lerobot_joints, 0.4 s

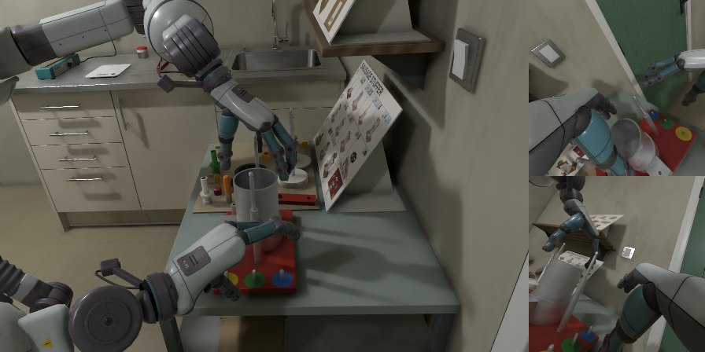R joints 85 67 -69 104 36 1 49, 822 -255 973, 53 51 -67, 63 29 72, 119, tips 21 -14 152, 30 130 154, 6 130 154. L joints 132 27 -99 97 69 -61 58, 807 -62 1048, 1 -1 -100, -94 35 -2, 108, tips 21 6 153, 30 -124 155, 6 -121 155. Torso joints 408. Base. Camera 875 -734 1419, -6 86 -51, 100 4 -6
{"right_j1.pos": 85.3, "right_j2.pos": 67.2, "right_j3.pos": -68.5, "right_j4.pos": 103.5, "right_j5.pos": 36.2, "right_j6.pos": 1.5, "right_j7.pos": 48.9, "right_grip.pos": 100, "right_thumb_x.pos": 21.3, "right_thumb_y.pos": -13.6, "right_thumb_z.pos": 151.9, "right_index_x.pos": 29.9, "right_index_y.pos": 129.6, "right_index_z.pos": 153.6, "right_middle_x.pos": 5.8, "right_middle_y.pos": 130.3, "right_middle_z.pos": 154.5, "left_j1.pos": 131.8, "left_j2.pos": 27.2, "left_j3.pos": -99.3, "left_j4.pos": 97.2, "left_j5.pos": 69.2, "left_j6.pos": -61.4, "left_j7.pos": 57.9, "left_grip.pos": 91, "left_thumb_x.pos": 21.0, "left_thumb_y.pos": 6.2, "left_thumb_z.pos": 153.4, "left_index_x.pos": 29.6, "left_index_y.pos": -123.6, "left_index_z.pos": 154.8, "left_middle_x.pos": 5.7, "left_middle_y.pos": -121.2, "left_middle_z.pos": 154.8, "t1.pos": 408.2, "forward.pos": 0.0, "left.pos": 0.0, "turn_left.pos": 0.0}

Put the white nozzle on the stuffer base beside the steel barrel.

{"right_j1.pos": 85.3, "right_j2.pos": 67.2, "right_j3.pos": -68.4, "right_j4.pos": 103.6, "right_j5.pos": 36.2, "right_j6.pos": 1.4, "right_j7.pos": 48.9, "right_grip.pos": 100, "right_thumb_x.pos": 21.2, "right_thumb_y.pos": -13.5, "right_thumb_z.pos": 151.9, "right_index_x.pos": 30.0, "right_index_y.pos": 129.5, "right_index_z.pos": 153.6, "right_middle_x.pos": 5.7, "right_middle_y.pos": 130.2, "right_middle_z.pos": 154.5, "left_j1.pos": 132.4, "left_j2.pos": 27.2, "left_j3.pos": -98.7, "left_j4.pos": 96.9, "left_j5.pos": 70.2, "left_j6.pos": -62.0, "left_j7.pos": 57.3, "left_grip.pos": 92, "left_thumb_x.pos": 21.1, "left_thumb_y.pos": 6.6, "left_thumb_z.pos": 153.5, "left_index_x.pos": 29.6, "left_index_y.pos": -122.6, "left_index_z.pos": 154.8, "left_middle_x.pos": 5.8, "left_middle_y.pos": -123.3, "left_middle_z.pos": 154.8, "t1.pos": 408.2, "forward.pos": 0.1, "left.pos": 0.1, "turn_left.pos": 0.0}
